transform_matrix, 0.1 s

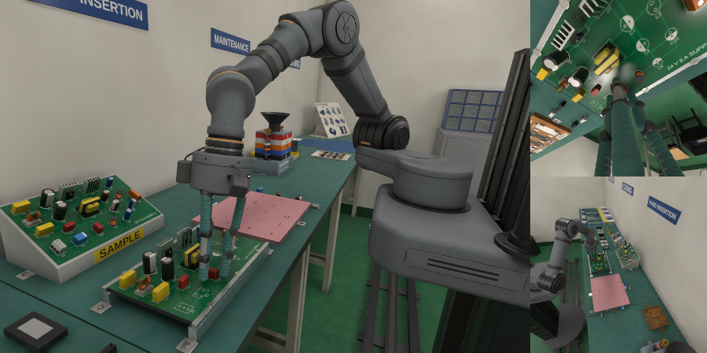R 401 282 50, 0 20 -98, -1 -98 -20, 29. Base. Camera 152 669 353, 36 -89 -28, -92 -39 5
matrix: 1.000 -0.013 -0.002 0.401 -0.013 -0.980 0.197 0.282 -0.005 -0.197 -0.980 0.050; gripper: 0.029
base: 0.000 0.000 0.000

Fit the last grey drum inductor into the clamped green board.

matrix: 1.000 -0.022 0.000 0.401 -0.022 -0.980 0.197 0.281 -0.005 -0.197 -0.980 0.058
